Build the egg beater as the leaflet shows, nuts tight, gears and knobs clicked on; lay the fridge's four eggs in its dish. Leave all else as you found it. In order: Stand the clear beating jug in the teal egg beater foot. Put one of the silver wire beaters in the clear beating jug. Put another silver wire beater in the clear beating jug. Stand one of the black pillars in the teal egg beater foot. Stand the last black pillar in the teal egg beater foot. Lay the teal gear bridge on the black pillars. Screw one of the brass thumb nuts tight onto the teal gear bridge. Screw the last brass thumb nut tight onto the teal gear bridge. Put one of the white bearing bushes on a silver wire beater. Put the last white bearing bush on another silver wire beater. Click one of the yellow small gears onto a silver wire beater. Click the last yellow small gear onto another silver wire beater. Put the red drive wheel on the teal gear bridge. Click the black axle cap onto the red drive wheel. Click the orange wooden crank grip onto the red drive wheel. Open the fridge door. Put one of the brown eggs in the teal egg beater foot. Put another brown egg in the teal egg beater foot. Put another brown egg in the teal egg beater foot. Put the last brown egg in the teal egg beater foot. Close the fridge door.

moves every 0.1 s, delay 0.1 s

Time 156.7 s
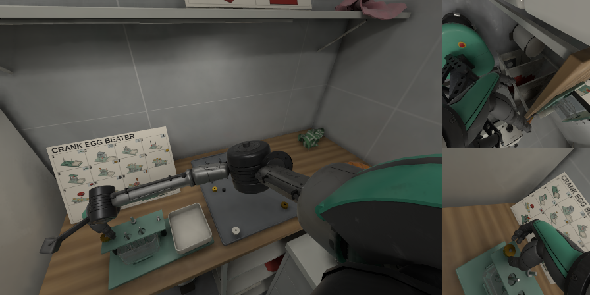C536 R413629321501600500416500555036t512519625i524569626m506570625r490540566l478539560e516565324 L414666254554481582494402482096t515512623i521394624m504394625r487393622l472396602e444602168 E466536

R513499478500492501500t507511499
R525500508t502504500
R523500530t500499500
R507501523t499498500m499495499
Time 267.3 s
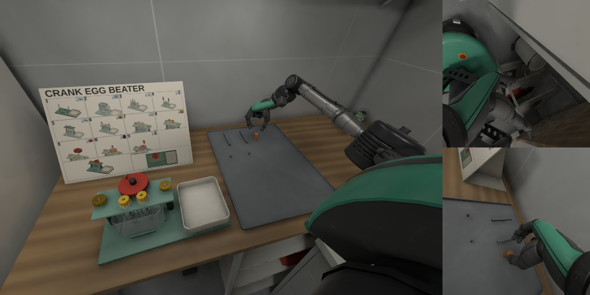C540 R541600410500600500412500548034t515522625i524571625m506572626r490541566l478539560e584554320 L419664247555481582494402482096t515512623i521394624m504394625r487393622l472396602e450600163 E466536

R504500504
hold
hold
hold
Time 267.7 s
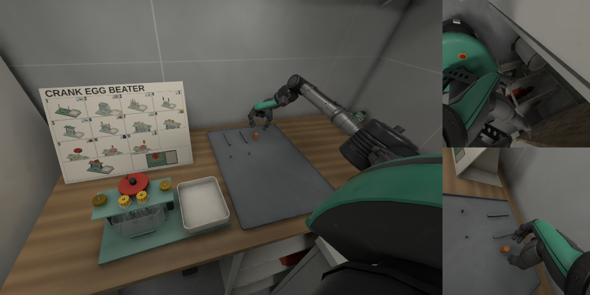C539 R544601413500600500414500551034t515522625i524571625m506572626r490541566l478539560e582555321 L419664247555481582494402482096t515512623i521394624m504394625r487393622l472396602e450600164 E466536

hold
R498506500
R496512500
R496518500
R498520500
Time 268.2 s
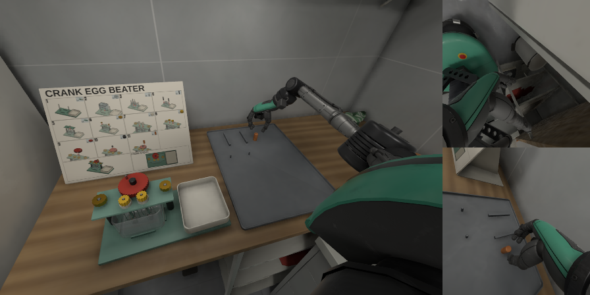C539 R544604413500600500414500551034t515522625i524571625m506572626r490541566l478539560e581555321 L419664247555481582494402482096t515512623i521394624m504394625r487393622l472396602e450600164 E466536

R499521500
R500518500t500504500i500497500m500496500
R500511500t500506500i500495500m500494500
R500505500t500506500i500495500m500494500
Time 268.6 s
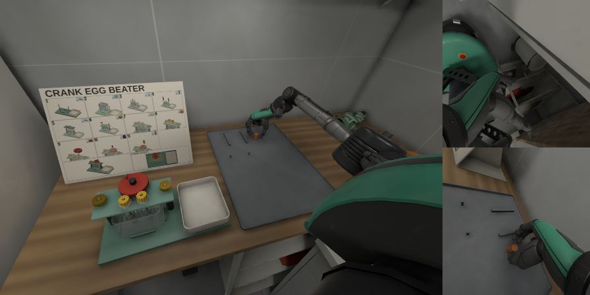C539 R543613413500600500414500551030t515524625i524570625m506569626r490541566l478539560e579558321 L419664247555481582494402482096t515512623i521394624m504394625r487393622l472396602e450600163 E466536

Rt500506500i500495500m500494500
R500501500t500505500i500495500m500494500
R500501500t500505500i500495500m500494500
R500502500t500505500i500494500m500494500
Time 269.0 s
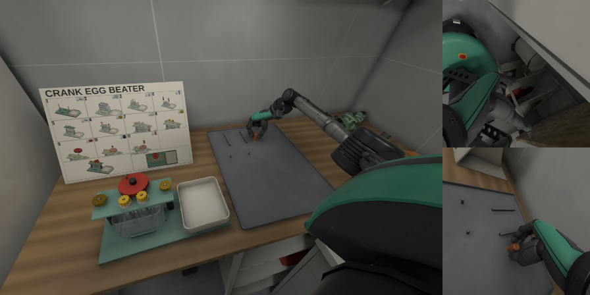C539 R543613413500600500414500551016t515531625i524563626m506562626r490541566l478539560e579559321 L419664247555481582494402482096t515512623i521394624m504394625r487393622l472396602e450600164 E466536

Rt500501500i500494500m500499500
Ri500494500
Rt501509498i499498499m500495498l500500499
Rt502515495i499497498m500493497r500500497l501500497
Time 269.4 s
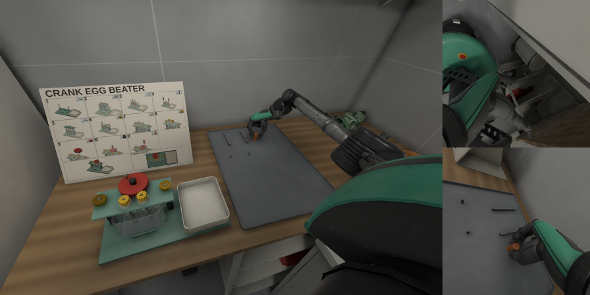C539 R543614413500600500414500551012t515531625i524558626m506560626r490541566l478539560e579559321 L419664247555481582494402482096t515512623i521394624m504394625r487393622l472396602e450600164 E466536

R500498499t502515495i499497498
R497489497t501514495i499494498m499493497r500500497l501501497
R492480493500499500500r500500497l501501497
R479478483500495500500
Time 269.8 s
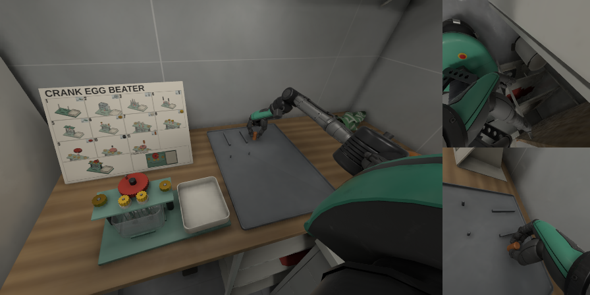C540 R542612412500600500414500551010t516535624i524560626m506559626r490540563l479539557e580559321 L419664247555481582494402482096t515512623i521394624m504394625r487393622l472396602e450600163 E466536

R467483472500492500500r500500497l500500498e518492492
R460486467500491500500
R459486466500492500500t501514496i498492497m500492496r500501497l500500498
R459486466500491500500t501515495i498491497m500491496l500501498
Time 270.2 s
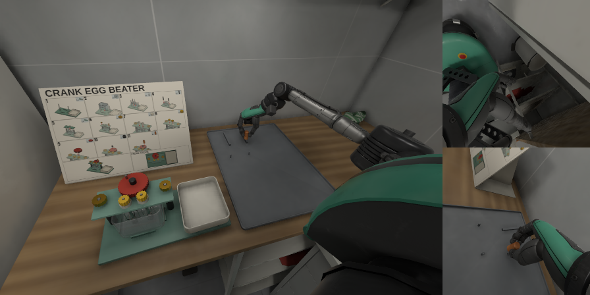C539 R529604401501600501409500542010t515535624i524560626m506559626r490540559l479540554e586556318 L419664247555481582494402482096t515512623i521394624m504394625r487393622l472396602e450600164 E466536

R460486466499491500500t501517495r500501498
R460486466499491501500t501518494i498491497r499501498l500501499
R459486466499491501500t500512496i499494497m500493497l500501499
R459486466500491501500t500513496i498493498r499501499
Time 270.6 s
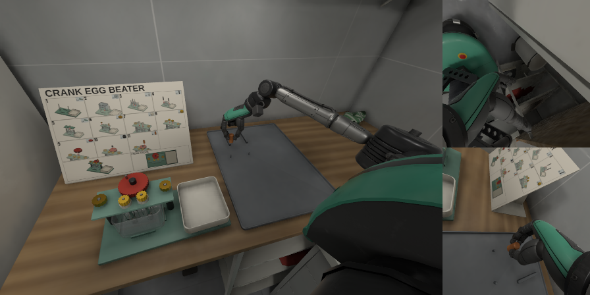C540 R512598386500600501405500530009t515535624i524559626m506559626r490542557l478541552e588555317 L419664247555481582494402482096t515512623i521394624m504394625r487393622l472396602e450600163 E466536

R459486466500491500500t500512496r500501499l500501499
R460487466499491500500i499494498
R460486466499491500500e486503508
R459486466500491501500
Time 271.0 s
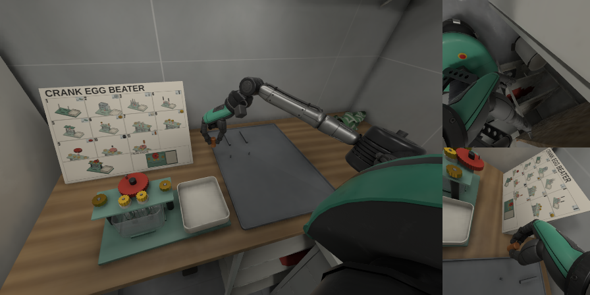C539 R495593372501600500401501517010t515534624i524559625m506559626r490543556l478542551e585557319 L419664247555481582494402482096t515512623i521394624m504394625r487393622l472396602e450600163 E466536

R459486466500491501500
R460487466500491500500
R460486467499491500500
R459485467499492501500
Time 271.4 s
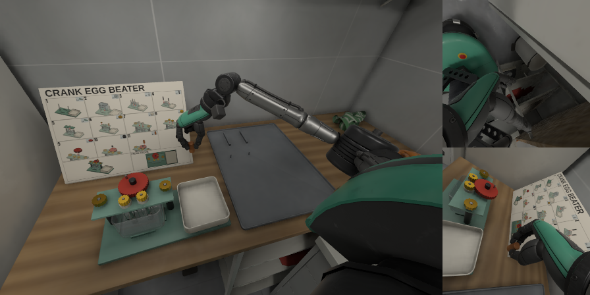C540 R478587358500600501400500504010t515534624i524559625m506559626r490543556l478542551e576559323 L419664247555481582494402482096t515512623i521394624m504394625r487393622l472396602e450600163 E466536

R459486466500492501500
R460486466500491500500
R460486466500491500500
R459486466500491501500
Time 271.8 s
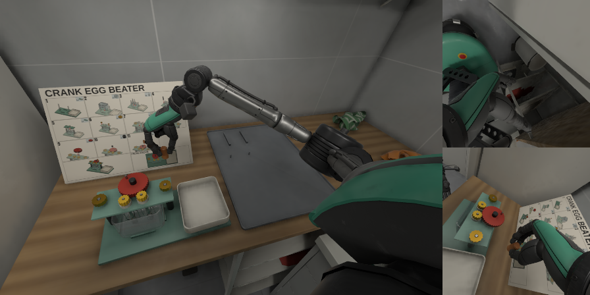C540 R463582345500600500400500493010t515534624i524559625m506559626r490543556l478542551e563561326 L419664247555481582494402482096t515512623i521394624m504394625r487393622l472396602e450600163 E466536

R460487466500491501500
R463488469500492500500e463495504
R468491473500493500500
R479500483500495500500
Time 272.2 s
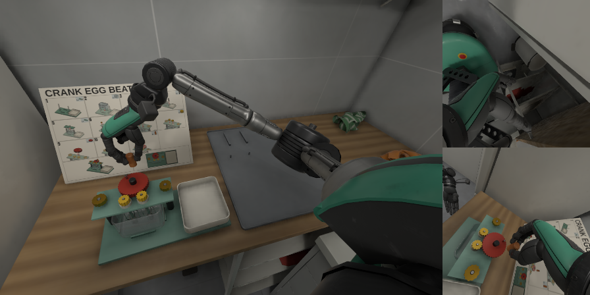C540 R447576331500600500402500481010t515534624i524559625m506559626r490543556l478542551e547561329 L419664247555481582494402482096t515512623i521394624m504394625r487393622l472396602e450600163 E466536

R491508492500497501500
R498508499
R501503500
hold
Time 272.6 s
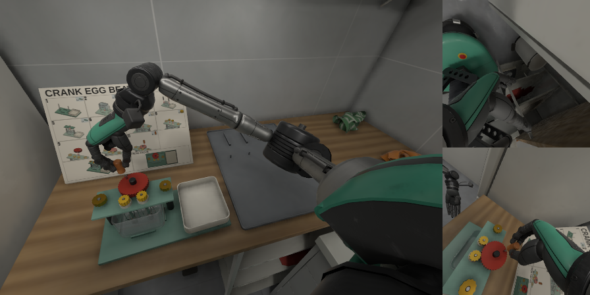C540 R441578327500600501403500476010t515534624i524559625m506559626r490543556l478542551e542561328 L419664247554481582494402482096t515512623i521394624m504394625r487393622l472396602e451600163 E466536

hold
hold
R503503499
R505506498
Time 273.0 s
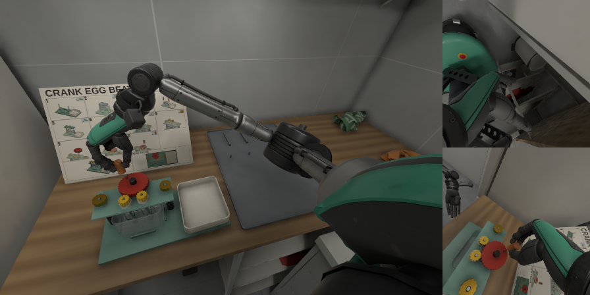C539 R442578327499600501403500476010t515534624i524559625m506559626r490543556l478542551e542562328 L419664247555481582494402482096t515512623i521394624m504394625r487393622l472396602e451600163 E466536

R506506498
R504504499
R501504500500500499500
R498505501
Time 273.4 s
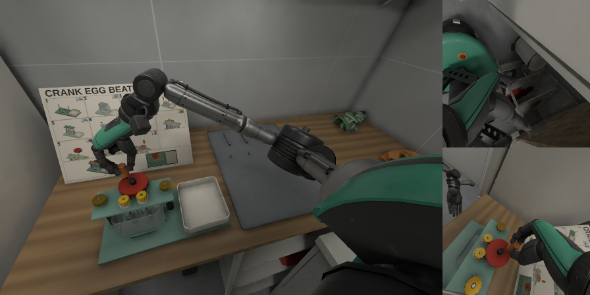C540 R443580326499600501403500476010t515534624i524559625m506559626r490543556l478542551e544563328 L419664247555481582494402482096t515512623i521394624m504394625r487393622l472396602e450600163 E466536

R498504501
R499504500t501514496i498493498
R500502500
R500501500
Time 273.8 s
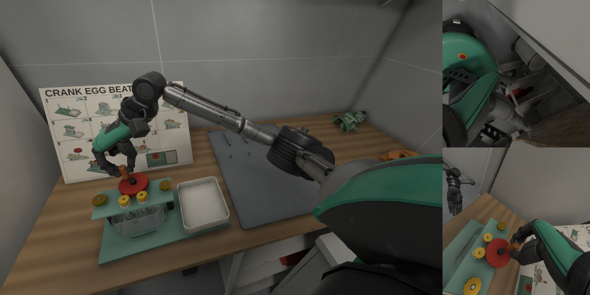C540 R443582326500600501403500476010t515534625i524559625m506559626r490543556l478542551e544563328 L419664247555481582494402482096t515512623i521394624m504394625r487393622l472396602e450600163 E466536

Rt501513496i499494498
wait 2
R501501500499500501500
R501502500498500502500t500510497i499495498m500495498
R501503500t500503499i500498499m500498499
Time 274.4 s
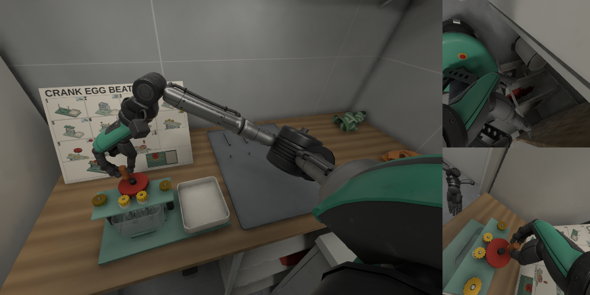C540 R443583326500600500403500476010t515534625i524559625m506559626r490543556l478542551e544564327 L419664247555481582494402482096t515512623i521394624m504394625r487393622l472396602e450600163 E466536

R501502500t500499500i500501500m500501500
R500502500500500501500t500499500i500502500m500501500
R500502500t500499500i500502500m500502500
R500501500t500498500i500502500m500502500
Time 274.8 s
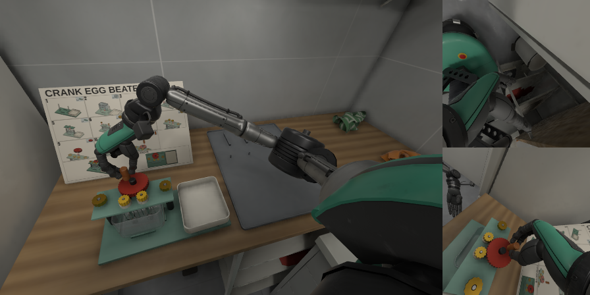C540 R443584326498600499403498476013t515532625i524561625m507560626r490543556l478542551e545565327 L419664247555481582494402482096t515512623i521394624m504394625r487393622l472396602e450600163 E466536

R500499500t500495500i500505500m500506500r500499502l500499501
R500498500t500494500i499506500m500507500r500497503
R500497500m500505500r500500505l501498505
R500492500t500498500r500499504l501499503
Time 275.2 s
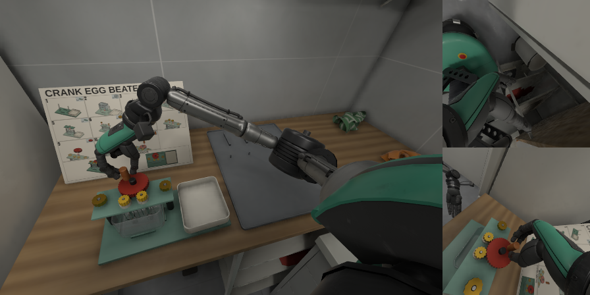C540 R443584326498600499403498476023t515528625i524566625m507566626r490541557l478541551e545565327 L419664247555481582494402482096t515512623i521394624m504394625r487393622l472396602e450600163 E466536

R500487500r500500506l501499506
R500483500r500499505
R501483500l500499504
R506487503501500499500r500500502
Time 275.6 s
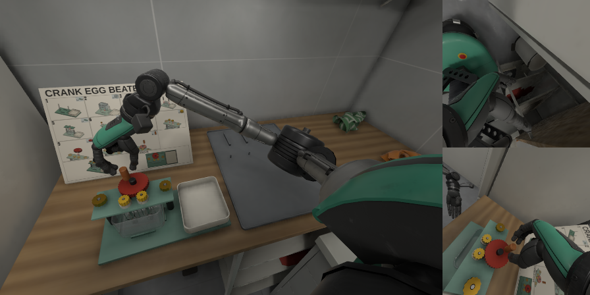C540 R443579326498600499403497476027t515526625i524568625m507568626r490540564l479539558e544563328 L419664247555481582494402482096t515512623i521394624m504394625r487393622l472396602e450600163 E466536

R512493506501500498500
R512497507501500498500
R508500505
hold
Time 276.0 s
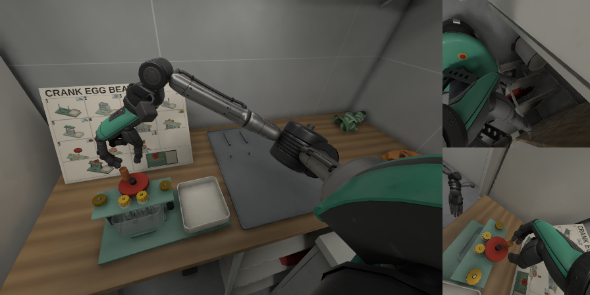C539 R446576328499600500403499476027t515526625i524568625m507568626r490540566l478539559e546561329 L419664247555481582494402482096t515512623i521394624m504394625r487393622l472396602e450600163 E466536

hold
hold
R501502501
R502504502
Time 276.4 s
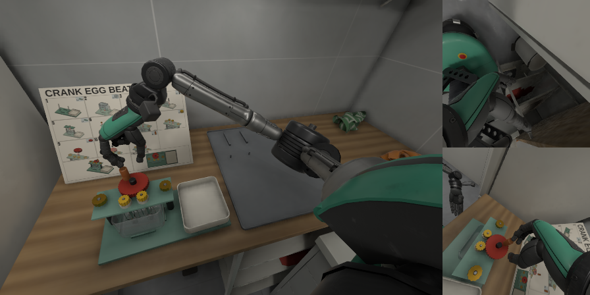C540 R448576329500600500403500476027t515526625i524568625m507568626r490540566l478539559e547561328 L419664247555481582494402482096t515512623i521394624m504394625r487393622l472396602e451600163 E466536

R502506502
R501506501
R500508500
R500512500
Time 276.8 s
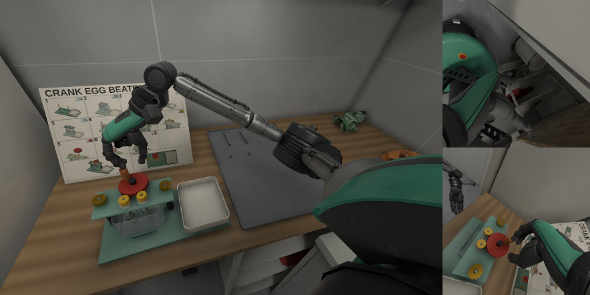C540 R448578329500600500403500476027t515526625i523567625m507568626r490540566l478539559e547562328 L419664247555481582494402482096t515512623i521394624m504394625r487393622l472396602e450600163 E466536

R501518500
R501523501
R502523501i501504502
hold
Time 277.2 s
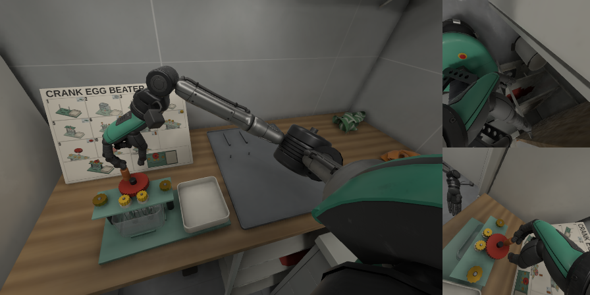C539 R447579330497600500403497476025t515526625i523564623m507568626r490540566l478539559e548563328 L419664247555481582494402481096t515512623i521394624m504394625r487393622l472396602e450600164 E466536

R504522502i502507504
Ri502509505
R504520501i502510505
R504513501i502511505
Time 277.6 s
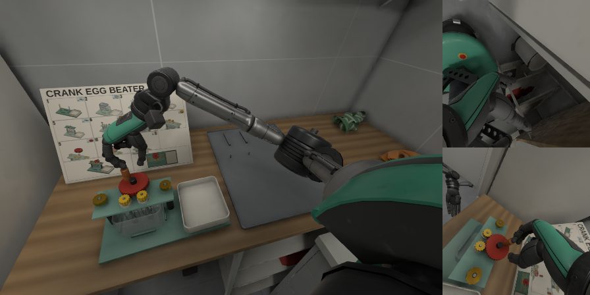C539 R447579330496600499403496476024t515526625i523562623m507568626r490540566l478539559e548563328 L419664247555481582494402481096t515512623i521394624m504394625r487393622l472396602e450600164 E466536

R503505501i502512504
R502496501i502511503
R500487500
R499483499
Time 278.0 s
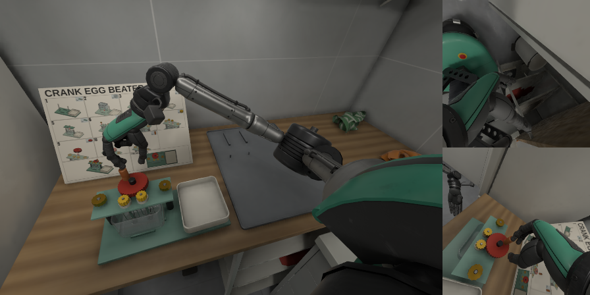C540 R448577330499600499403499476028t515526625i524570627m507568626r490540566l478539559e548562328 L419664247555481582494402482096t515512623i521394624m504394625r487393622l472396602e450600163 E466536

R500484499i499495498
R501491500i499493498
Ri499494498
hold
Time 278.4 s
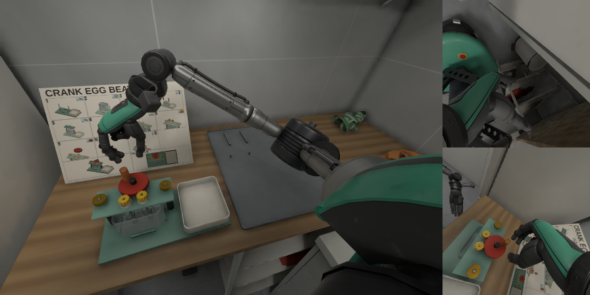C539 R448572330500600500403500476029t515526625i524571627m507568626r490540566l478539559e546560329 L419664247554481582494402482096t515512623i521394624m504394625r487393622l472396602e451600164 E466536

hold
hold
R493505495i500501500m500501500
R487511490
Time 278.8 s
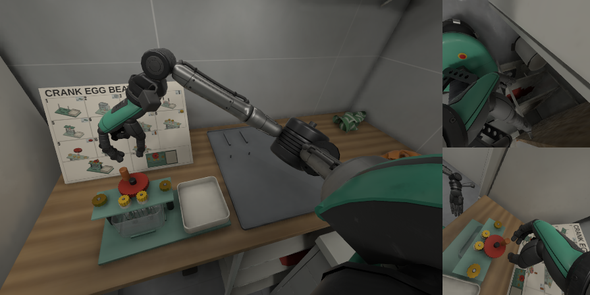C540 R448572330500600500403500476027t515526625i524568626m507568626r490540566l478539559e546560329 L419664247555481582494402482096t515512623i521394624m504394625r487393622l472396602e450600163 E466536

R486516489
R489518492e496505498
R494520496e501505498
R499519499
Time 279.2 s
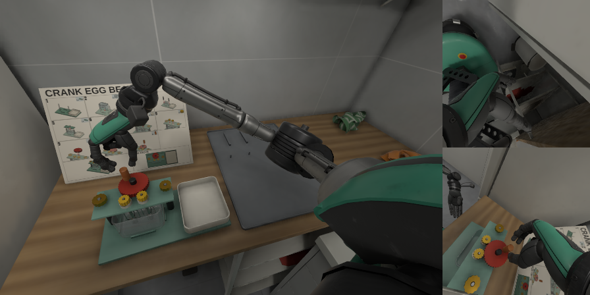C540 R443578326500600500403500476028t515526625i524568626m507569626r490540566l478539559e543562328 L419664247555481582494402482096t515512623i521394624m504394625r487393622l472396602e451600163 E466536

R501512500
hold
hold
Rt500504500i500496500m500496500
